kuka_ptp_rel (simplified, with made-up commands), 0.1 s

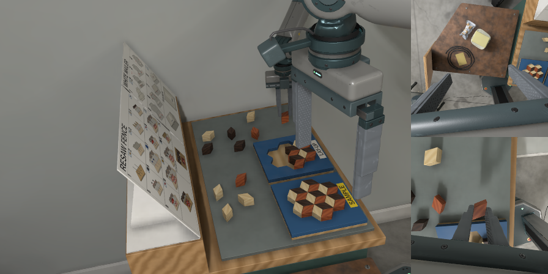R joints 57 102 -101 121 -110 49 -36, 255 -588 101, 0 0 -100, -88 47 0, 26. L joints 120 31 -102 81 -65 98 -130, 647 197 549, 0 0 -100, 0 -100 0, 128. Torso joints 926. Base. Camera 965 610 955, -26 -79 -56, -91 39 -13

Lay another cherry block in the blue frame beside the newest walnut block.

R: PTP_REL {A1 0.26, A2 -2.41, A3 0.75, A4 1.68, A5 -1.58, A6 2.38, A7 7.15}
R: GRIP(13.9)
